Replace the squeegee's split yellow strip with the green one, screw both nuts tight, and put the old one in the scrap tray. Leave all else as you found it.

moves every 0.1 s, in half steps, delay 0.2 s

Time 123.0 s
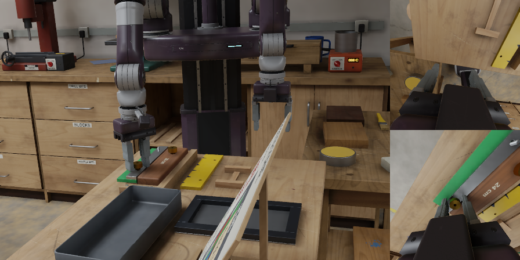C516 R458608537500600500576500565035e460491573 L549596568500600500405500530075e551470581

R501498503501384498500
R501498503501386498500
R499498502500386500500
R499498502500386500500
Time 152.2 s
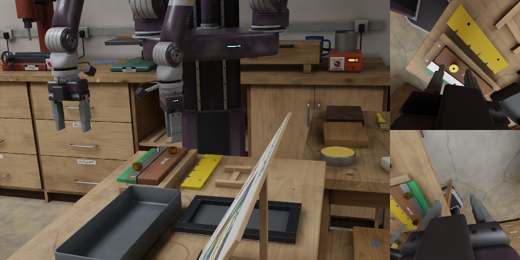C516 R414585554501600500405501532070e433470589 L480599567501600500529500404049e506482593

R501498503500500500500
L501500503
hold
hold
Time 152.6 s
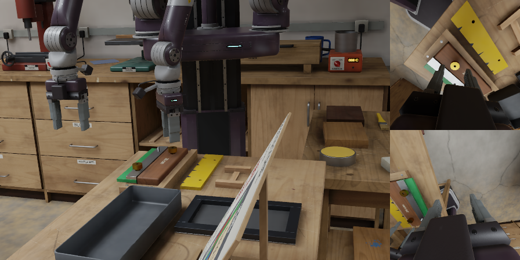C516 R414584554500600500404500528070e433470590 L478599567500600500533500406049e506482593

R504496502
hold
hold
hold
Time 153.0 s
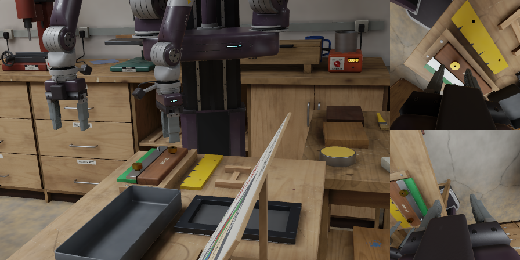C516 R413584554500600500404500528070e433470590 L478599567500600499533500406049e506483593

hold
L504498502
R504498502
hold
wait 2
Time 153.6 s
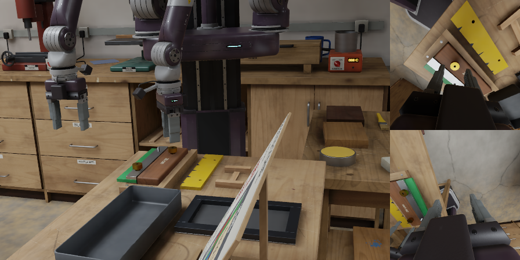C516 R413584554500600500404500528070e433470590 L479599567500600499533500406049e506483593

L503516503500500500486
L505532504
L505536502
L502530501
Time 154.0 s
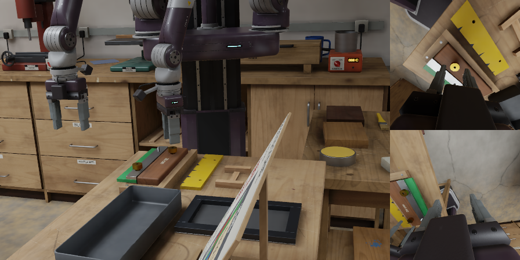C516 R414584554500600500404500528070e433470590 L479601567500600500533500406035e505484593

L502524501
L501516503
hold
hold
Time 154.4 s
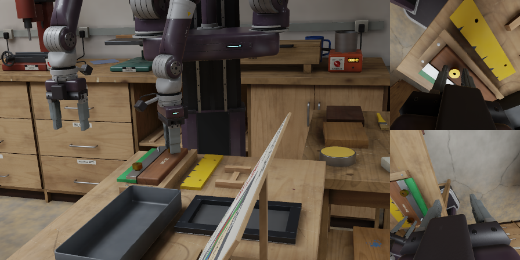C516 R414584554500600500404500528070e433470590 L479608567500600500533500406035e504490592

L504498502
L504500502500500500481
hold
hold
